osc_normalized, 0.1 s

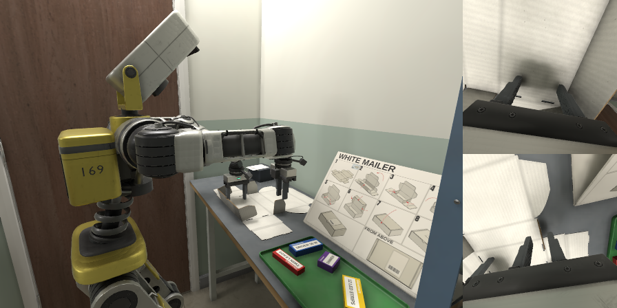R 564 -78 84, 0 0 -100, -18 -98 0, 30. L 482 126 15, 0 0 -100, -99 17 0, 72. Base. Camera -81 -677 455, 54 81 -23, 83 -56 -1

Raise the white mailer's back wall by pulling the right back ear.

[0.003, -0.002, -0.003, 0.000, 0.000, 0.000, 0.45, 0.000, 0.000, 0.000, 0.000, 0.000, 0.000, -0.30, 0.000, 0.000, 0.000]
